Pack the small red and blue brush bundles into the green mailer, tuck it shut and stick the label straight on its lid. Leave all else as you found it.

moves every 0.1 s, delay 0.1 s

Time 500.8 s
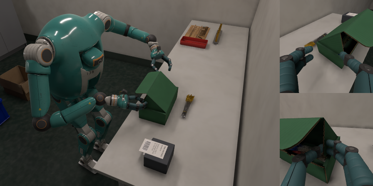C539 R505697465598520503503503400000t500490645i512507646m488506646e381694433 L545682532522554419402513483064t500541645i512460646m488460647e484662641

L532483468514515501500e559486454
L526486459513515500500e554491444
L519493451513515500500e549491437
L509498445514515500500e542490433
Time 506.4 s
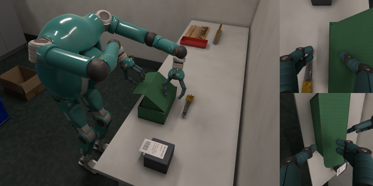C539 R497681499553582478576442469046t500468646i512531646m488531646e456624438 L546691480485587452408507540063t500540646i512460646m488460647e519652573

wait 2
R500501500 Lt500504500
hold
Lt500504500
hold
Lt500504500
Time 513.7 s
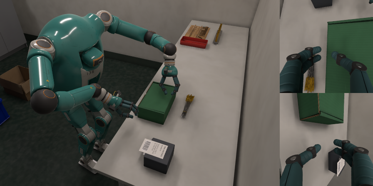C539 R490701439585551488549415482030t500479645i512526647m488527647e404631398 L541688484503583444412528537021t500520645i512481646m488481646e518655586

R496503435498495484500m500495500e443501491 L498498502499500497500t500500501i500501501m500500501
R497501437498494483500t500499500m500495500e451505496 L500497501499500497500t500497500i500502500m500502500
R497503443498494485500t500504499i500498499m500498499e463511500 Lt500493498i500506499m500506499
R500505453498495488500t500499500i500499500m500499500e474518502 Lt500501500i500499500m500500501
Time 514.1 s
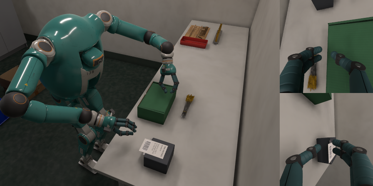C539 R489702416594533493532406488026t500479645i512522646m488522646e383633396 L541688484505582444413531537016t500517645i512483646m488483646e518656588

R507504468499497491500t500499500e487519503 Li500498501m500498501
R509504483499498495500 Li500497501
R506501493 Lm500499500
R501500499500500499500
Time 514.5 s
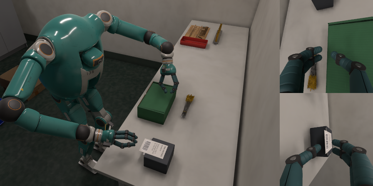C539 R491703406597525496524404490026t500478645i512521647m488521646e380639396 L541687484505582444413531537020t500519645i512482647m488482647e518656587

R500500501
hold
R506502499t500504500i500495500m500495500
R516505498
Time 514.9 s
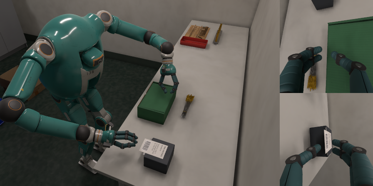C539 R493704406597524496524403490022t500480645i512519647m488519647e380639397 L541687484505582444413531537021t500520645i512482647m488482647e518656587

R523508497t500504500i500495500m500495500 L500500500
R521508497t500504500i500495500m500495500
R514505498t500504500i500495500m500495500
R507502499t500504500i500495500m500495500
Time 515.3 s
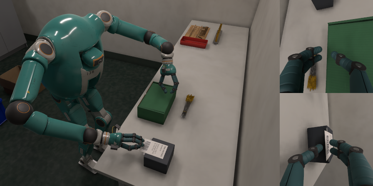C539 R500706405597524496524403490011t500485645i512513647m488513647e387644398 L541687484505582444412531537021t500520645i512482647m488482647e518656587

Rt500504500i500495500m500495500
Rt500504500i500495500m500495500
Rt500504500i500495500m500495500
Rt500504500i500495500m500495500
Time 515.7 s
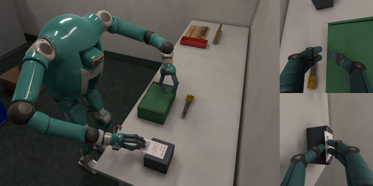C539 R501706405597524496524403490002t500489645i512508647m488509647e387644398 L541687484505582444413531537021t500520645i512482647m488482647e518656587

Rt500504500i500496500m500499500
Rt500504500
Rt500502498i500497498m500496498
Rt500506497i500494497m500492497
Rt500509495i500491496m500489496
Ri500492496
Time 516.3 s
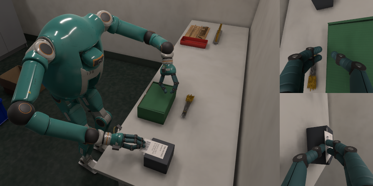C539 R501706405597524496524403490000t500491645i512505646m488507647e387644398 L541687484505582444412531537021t500520645i512482647m488482647e518656588

Rt500510496i500493497
Rm500491496
hold
R499499500
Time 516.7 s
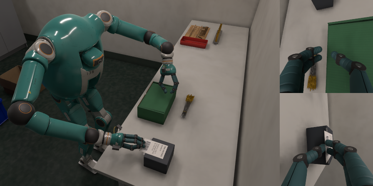C539 R501706405597524495524403490000t500492645i512505646m488507647e387644398 L541687484505582444412531537021t500520645i512482647m488482647e518656587

R500496500
R500490500
R501483501
R501475503e498481496
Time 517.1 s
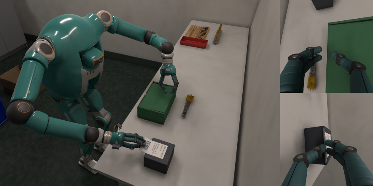C539 R501701405597524496524403490000t500492645i512505647m488506646e386642397 L541687484505582444412531537021t500520645i512482647m488482647e518656587

R503466505e499475496
R505462511e500473496
R505464519500500501500e503474497
R506471528e510479499
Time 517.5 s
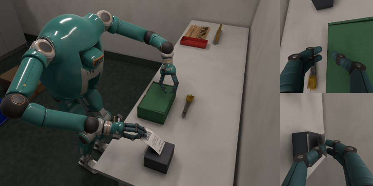C539 R503686411597525496525404490000t500492645i512505647m488506646e386631395 L541688484505583444412531537021t500520645i512482647m488482647e518657587

R507476537501500502500
R507486545501500503500
R506496551501500503500
R506500553502500503500e533502505
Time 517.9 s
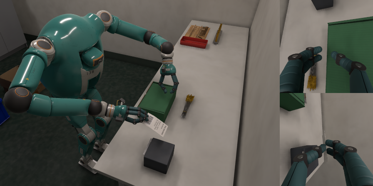C539 R506681431596529496528405488000t500492645i512505647m488506646e395627396 L541688484505582444412531537021t500520645i512482647m488482647e518656587

R506500554502500504500e538503507
R507500555501500504500e541506510
R506502554501500504500e543510513
R507499554501500503500e544509517
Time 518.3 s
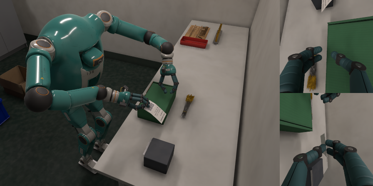C539 R509681455594534497533407486000t500492645i512505647m488506646e412629400 L541687484505582444413531537021t500520645i512482647m488482647e518656587

R506502555502500504500e545511522
R507500553502500503500e544511525
R506503551502499503500e541512528
R506506546501499504500e536513528
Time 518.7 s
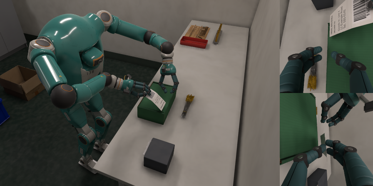C539 R512682478592539498538409484000t500492645i512505647m488506646e431634411 L541688484505583444412531537021t500520645i512482647m488482647e518656587

R506509538501500504500e529513527
R505515531502500503500e522514523
R505518523502500503500i500492496m500493497
R505520517501500503500
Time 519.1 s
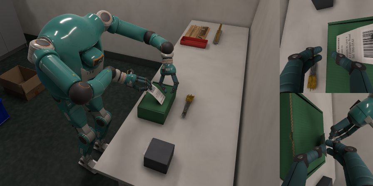C539 R514689490590544499543412482000t500492645i512505646m488506646e442640421 L541687484505582444412531537021t500520645i512482647m488482647e518656587

R504519513501499503500
R503515510501499503500
R502510507
R501506505
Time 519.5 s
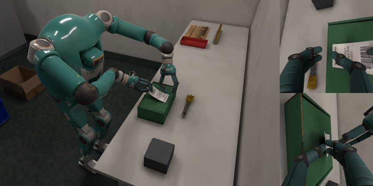C539 R515694494588547500546413481000t500492645i512505646m488506646e444645426 L541687484505582444412531537021t500520645i512482647m488482647e518656587

hold
hold
R500500499
hold
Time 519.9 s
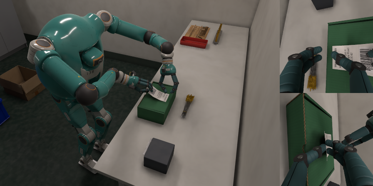C539 R515695495588547500546413481000t500492645i512505646m488506647e444645426 L541687484505582444413531537021t500520645i512482647m488482647e518656587

R500500500t500505497i500496498m500496498 L499504500
R500500501500501500500t500501500i500499500m500499500 L498512501
Rt500498500i500501500m500501500 L497519501
R501500501501501500500t500497500i500503500m500503500 L497521501
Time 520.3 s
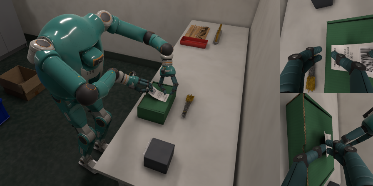C539 R515695495588547499546413480000t500491645i512506647m488507647e444646426 L540693485505582444412531537021t500520645i512482647m488482647e517658588

Rt500496500i500504500m500504500e503497502 L497520501
R500500500t500493500i500509500m500508500 L498516501
Rt500492500 L499511501
Rt500493500 Lt500501501
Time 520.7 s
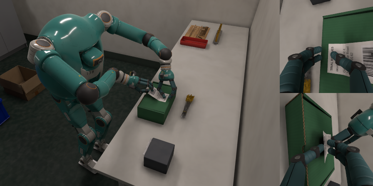C539 R515695495589547499545413480012t500484645i512513647m488513647e445645427 L539698485505582443413531537018t500517644i512482647m488482647e515661589

R499501501t500496500 Lt500503502
R496500502
R495499503 Lt500505503
R495499503 Lt500506503
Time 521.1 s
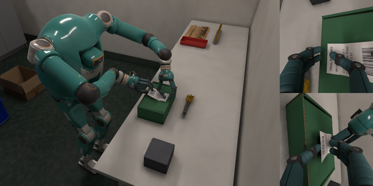C539 R515695495589546498545413480019t500479646i512515647m488515647e445646427 L539698485505582443412531537018t500517644i512482647m488482647e515661589

R495499503t500502499 Lt500506503
R495499503500500501500t500503499 Lt500507503
R495499503t500504499 Lt500507503
Rt500504499 Lt500507503
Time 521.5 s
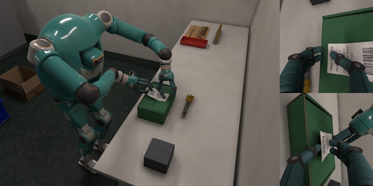C539 R514695495588547498545413480017t500481646i512515647m488515647e445646427 L539697485505582443412531537019t500518645i512482647m488482647e515661589

Rt500504499 L501507500t500508503
hold
Rt500503498
Rt500502499 Lt500508503
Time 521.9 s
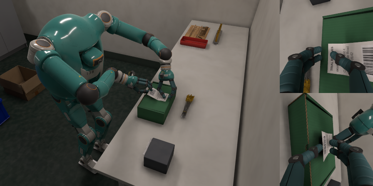C539 R513695496588547498546413480014t500484645i512515647m488515647e445646427 L539697485505582443412531537019t500518645i512482647m488482647e515661589

Lt500509503
hold
Rt500499501
R502500499 Lt500510503
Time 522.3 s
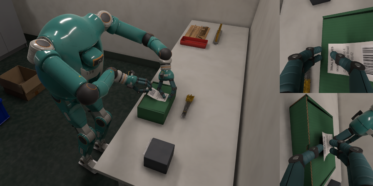C539 R513695496588547498546414480014t500484645i512515647m488515647e445646427 L539697485505582443412531537019t500518645i512482647m488482647e515661589

hold
hold
Lt500510503
R501500499 Lt500511503
Rt500497500i500503500m500503500
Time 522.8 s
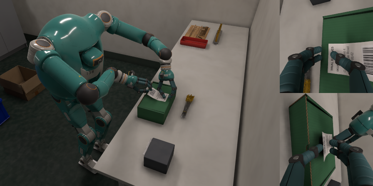C539 R513695496588547498546413480015t500483646i512515647m488515647e445646427 L539697485505582443412531537020t500519645i512482647m488482647e515661589

R498500500t500489500i500512500m500512500 L500504501
R494499499t500488500i500512500m500513500 L499500501
R489497495500501500500 L494495503501500502500
R487494490500502500500 L488492505502500504500t500509502
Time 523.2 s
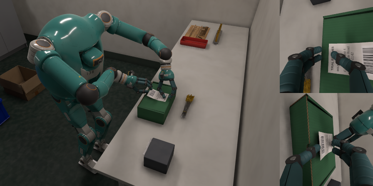C539 R511695495588547498546414480035t500473646i512525647m488525647e444646426 L539697485505582444412531537024t500523647i512482647m488482647e516660589

R489489480500505500500i500502500e492493488 L483493507503500506500t500502500
R493486470500508500500e490488484 L479496509503500508500t500494498
R497485463500510500500e486486482 L476500511504500509500t500492498
R500484460500510500500e484485481 L476501510504500509500t500493498
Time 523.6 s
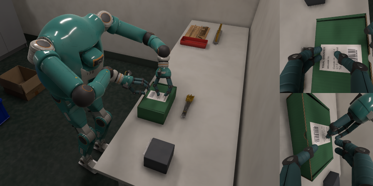C539 R507689483588547489543413475040t500471646i512528647m488528647e439642419 L529694489495585448409518538025t500524647i512482647m488482647e516659592

R501486459500510500500e483485481 L479504508503500507500
R501489458500510500500e482487482 L484508507503500506500
R501487460500509500500e482486484 L492508504
R501489462500509500500e483487485 L496511501
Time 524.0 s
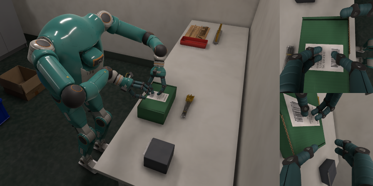C539 R507683465585547477539414469040t500471646i512528647m488528647e431635411 L522697492488586451408509538021t500520645i512482647m488482647e515661593

R501492470500507500500e487490489 L499510500
R501494479500505500500e491493493 L500507500
R501497490e496497497
R501500497e499499499 Lm500498501
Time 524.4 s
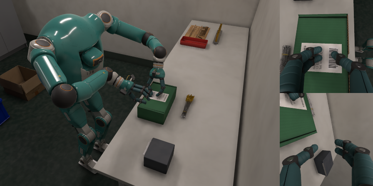C539 R507680455583547470537413466040t500471646i512528647m488528647e427632408 L522698492489586450408510538021t500520645i512482647m488483646e514661593

L499507501500500498500
L499507501498500495500
R500500500 L499506502497500493500
L499506501497500493500m500497502
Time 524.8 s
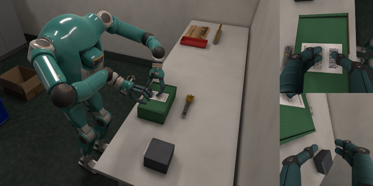C539 R508680455583547470537413466040t500471646i512528647m488528647e427632408 L522698492494585448409516538020t500519645i512482647m488482646e513662596

L500506501498500495500
Lm500500501
Lt500503502m500501500
Lm500501499
